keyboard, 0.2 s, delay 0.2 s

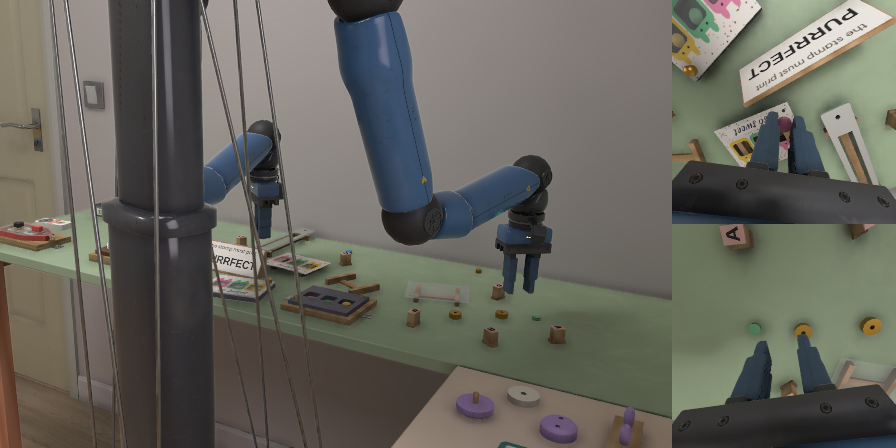R 373 447 1261, -1 100 0, -98 0 -19, 32. L -159 424 1527, -1 100 0, -37 -1 93, 16. Base. Camera 516, 1 25 97, 100 -3 0

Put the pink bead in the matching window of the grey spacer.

R> d7 f14 L> d24 s42 x4
